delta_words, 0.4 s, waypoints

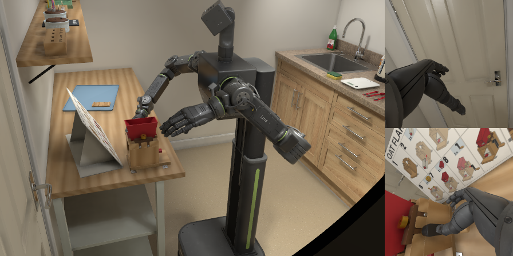R -257 823 1499, 30 18 -94, -85 49 -18, 55, tips 12 5 104, 20 73 105, 5 73 105, -8 34 55, -18 33 50. L -37 473 879, -61 79 8, 63 42 65, 81, tips 13 10 103, 18 -89 104, 3 -90 105, -11 -90 102, -24 -88 86. Base. Camera 924, 1 47 88, 100 -2 0

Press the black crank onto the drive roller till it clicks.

R right 2 up 1 near 7 tipaway 0 open 1t500500500i500500500m500500500r500500500l500500500 L right 0 B500500500
